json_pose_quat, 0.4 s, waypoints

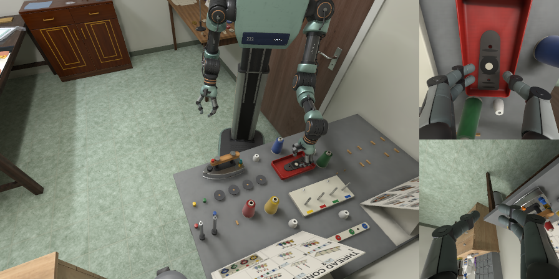R 390 -278 188, 39 -11 -91, 36 93 5, 32, tips 0 -25 145, 12 24 147, -12 24 147. L 558 212 57, 0 0 -100, -90 -44 0, 49, tips 0 33 145, 12 -33 147, -12 -34 147. Base. Camera 1218 -188 942, -65 -6 -76, -8 100 0
{"right": {"position": [0.390, -0.278, 0.188], "rotation": [0.207, 0.186, 0.960, -0.016], "gripper": 0.032, "thumb": [0.000, -0.025, 0.145], "index": [0.012, 0.024, 0.147], "middle": [-0.012, 0.024, 0.147]}, "left": {"position": [0.558, 0.212, 0.057], "rotation": [0.002, -0.848, 0.530, -0.001], "gripper": 0.049, "thumb": [0.000, 0.033, 0.145], "index": [0.012, -0.033, 0.147], "middle": [-0.012, -0.034, 0.147]}, "base": [0.000, 0.000, 0.000]}

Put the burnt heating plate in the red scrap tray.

{"right": {"position": [0.391, -0.278, 0.188], "thumb": [0.000, -0.026, 0.145]}, "left": {"position": [0.559, 0.212, 0.130], "rotation": [0.002, -0.848, 0.530, 0.001], "gripper": 0.050, "thumb": [0.000, 0.034, 0.145], "index": [0.012, -0.032, 0.147], "middle": [-0.012, -0.033, 0.147]}}
